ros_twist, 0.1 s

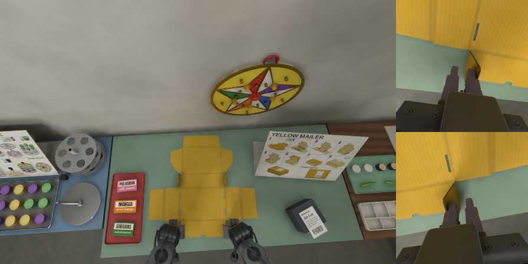R 122 -151 64, 0 0 -100, 1 -100 0, 16. L 119 102 64, 0 0 -100, 2 -100 0, 16. Base. Head 0 69. Camera 216 0 1031, 36 0 -93, 0 -100 0

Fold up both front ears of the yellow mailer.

right_twist: {linear: {x: 0.000, y: 0.071, z: -0.053}, angular: {x: 0.00, y: 0.00, z: 0.00}}
right_gripper: {position: 0.016}
left_twist: {linear: {x: 0.000, y: -0.072, z: -0.049}, angular: {x: 0.00, y: 0.00, z: 0.00}}
left_gripper: {position: 0.016}
cmd_vel: {linear: {x: 0.000, y: 0.000}, angular: {z: 0.00}}
head: {pan: 0.00, tilt: 0.00}
